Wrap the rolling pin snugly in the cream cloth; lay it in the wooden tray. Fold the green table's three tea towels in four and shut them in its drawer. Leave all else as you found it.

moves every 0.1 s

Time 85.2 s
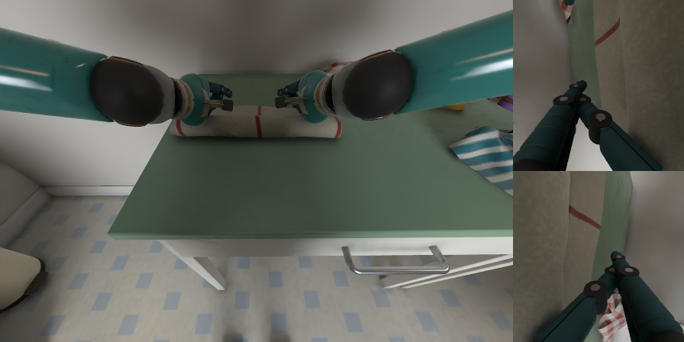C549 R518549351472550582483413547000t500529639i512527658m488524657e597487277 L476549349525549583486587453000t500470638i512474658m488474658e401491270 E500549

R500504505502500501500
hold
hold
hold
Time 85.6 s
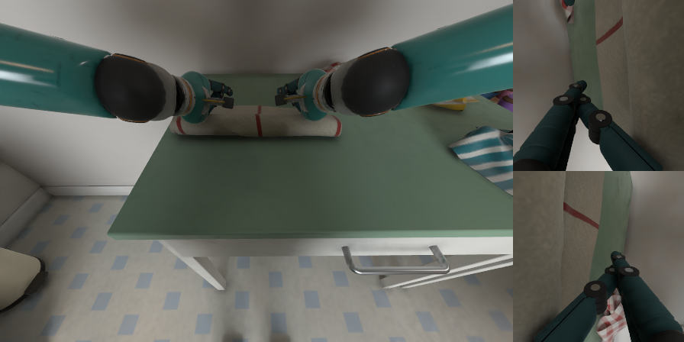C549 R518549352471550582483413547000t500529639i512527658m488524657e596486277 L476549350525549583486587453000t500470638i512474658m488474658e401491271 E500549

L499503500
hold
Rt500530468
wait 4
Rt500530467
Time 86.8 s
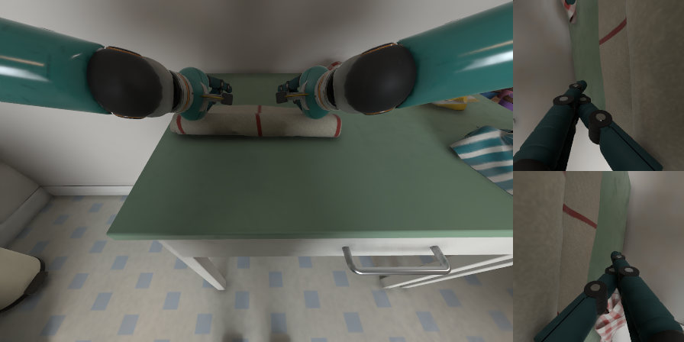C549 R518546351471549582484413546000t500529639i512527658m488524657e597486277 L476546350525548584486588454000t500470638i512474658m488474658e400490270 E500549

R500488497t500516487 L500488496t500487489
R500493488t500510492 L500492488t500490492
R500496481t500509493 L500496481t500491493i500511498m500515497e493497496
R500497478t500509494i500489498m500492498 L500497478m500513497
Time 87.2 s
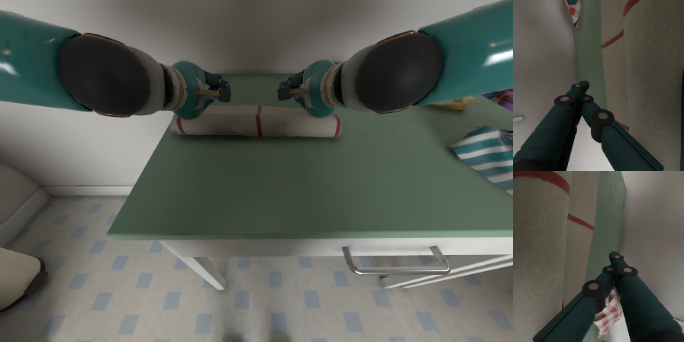C549 R518543345471548583484412545000t500525641i512524658m488520657e600484276 L476543344525548584486588454000t500474641i512479657m488479657e398488270 E500549

R500497477t500509493i500489497e507499496 L500497478t500490492i500507497m500511497
R500498477t500509493m500494498e506499497 L500498477t500490492i500507497m500511496
R500498480i500491496m500494498 L500498479t500490493i500508497m500513495
R500499488i500490496m500495497 L500499488t500489492i500506497m500509497
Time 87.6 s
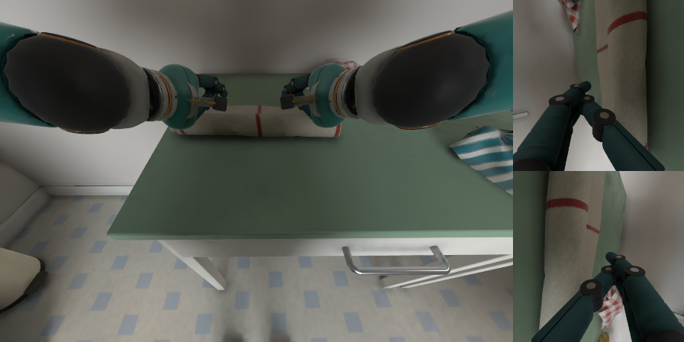C549 R519542337471548583484412545000t500525641i512519656m488519656e603484274 L476542335525548584486588454000t500474640i512481655m488481655e395489267 E500549

Rt500509493i500492496m500495497 Li500506498m500507497
Rt500509494m500495498 Lt500492494i500506498
Rm500495499 Lt500493494i500506498m500507497
Ri500494499 Lt500494495
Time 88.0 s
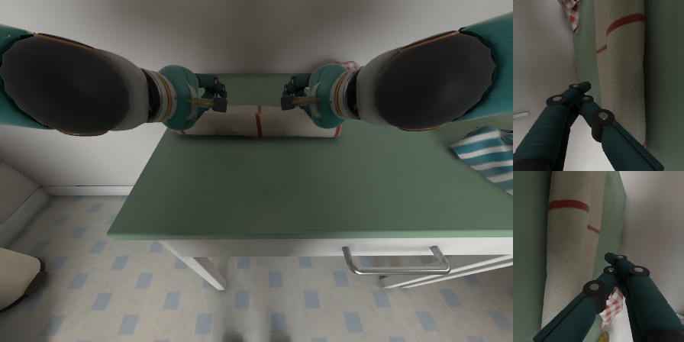C549 R519541336471548583484412545000t500527640i512518654m488518654e603484274 L477542334525548584486588454000t500473640i512481654m488481653e394489267 E500549

Rt500506496i500494499 Lt500492494
Ri500494498m500495499 Lt500491493i500505499
R500502500 Lt500490493m500506499
Rt500505496i500495497m500496498 Lt500491493i500505500
Ri500495498 L500501499t500492494i500505499m500506500
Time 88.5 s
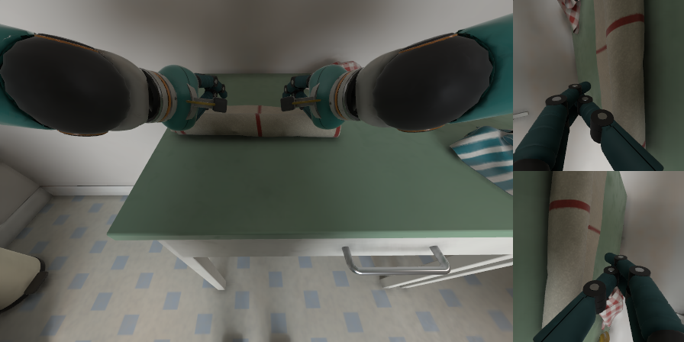C549 R519542336471548583484412545000t500526640i512517653m488518654e603485274 L477542334525548584486588454000t500472639i512480654m488481653e394489267 E500549

Ri500495499 Lt500494496i500505499
Rt500506496m500496499 L500501500i500505498m500506499
R500505496i500495500 L500506499t500494496i500504499m500506498
R500513489t500507495m500497500 L500514497i500504499
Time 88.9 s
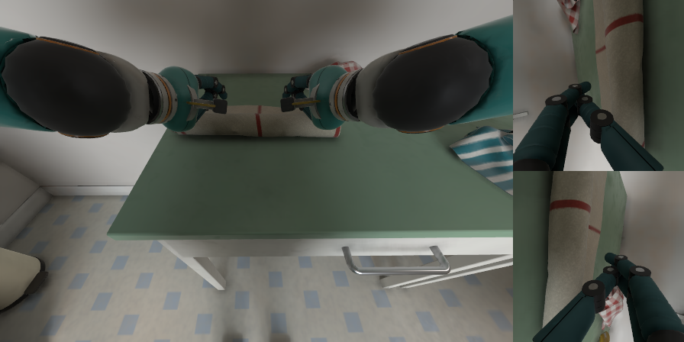C549 R519543336471548583484412545000t500527640i512518653m488518653e603485273 L477543334525548584486588454000t500472640i512481653m488481654e395490266 E500549

R500516489t500505496i500495500 L500517497t500495496
R499512495m500496501 L500513499i500504500
R499509499i500495500 L501510500t500494496
R500509500t500507494 L501509500t500493494i500504501m500505499e503503500
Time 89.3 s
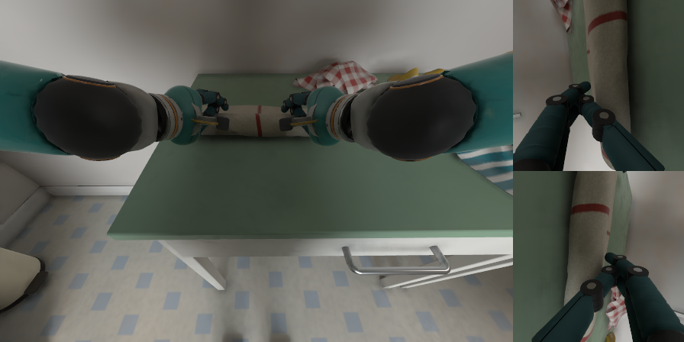C549 R519548333471548583484412545000t500526641i512518654m488518655e603490272 L477549333525548584486588454000t500473640i512480654m488481653e396494265 E500549

R501507500t500508494i500494500m500496500 L500507500m500505500
Rt500509493i500492500m500495500 Lt500494495
R500504503t500511491 L499502503t500491493i500506500m500507500
R500504510t500513490m500494500e496497505 L499502509t500489491
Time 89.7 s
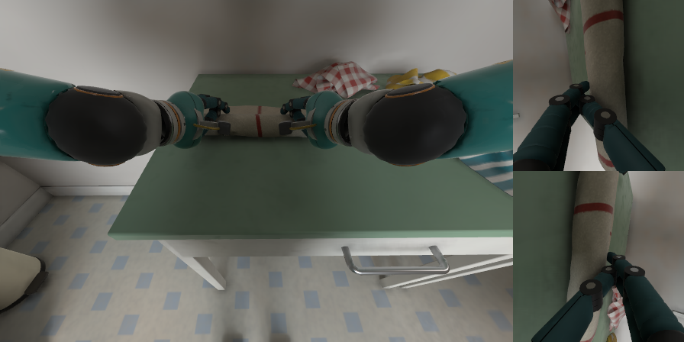C549 R519549334471548583484412545000t500526640i512519656m488519656e603491272 L477550334525548584486588454000t500473640i512479656m488481654e396494265 E500549

R500503514t500515488i500487497 L500502514t500486489i500507500m500508500
R500503515t500517487i500491499m500492499 L500502515t500484487
R500503515t500518485i500487498m500493499 L499502515t500483485i500509499m500510500
R500502515t500519484i500491499 L499501515t500482484i500508499
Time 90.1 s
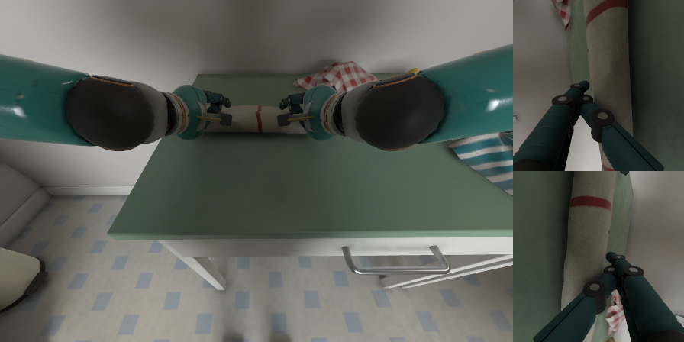C549 R518550339471548583484412545000t500527640i512520657m488520657e601489274 L477550340525548584486588454000t500472640i512478657m488479656e398494267 E500549

R500501514t500520483i500488498 L499501514t500481483m500516497
R500502515t500522481i500489498m500492499 L499501514t500479481i500509499m500513498e505496506
R500502515t500523479 L499501515t500478480
R500501515t500525477i500488499 L499502515t500476478m500513498
